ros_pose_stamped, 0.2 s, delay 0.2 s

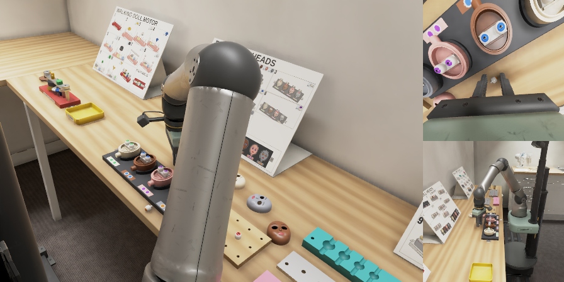R 379 403 14, 1 -1 -100, 44 90 0, 28. Base. Camera -97 -204 558, 60 61 -52, 73 -68 5
pose: {position: {x: 0.3787, y: 0.4033, z: 0.0139}, orientation: {x: 0.228, y: 0.974, z: -0.002, w: 0.005}}
gripper: {position: 0.0281}
base: {forward: 0.0000, left: 0.0000, turn_left: 0.000}

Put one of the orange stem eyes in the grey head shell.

pose: {position: {x: 0.3810, y: 0.4043, z: 0.0176}, orientation: {x: 0.419, y: 0.903, z: -0.041, w: 0.086}}
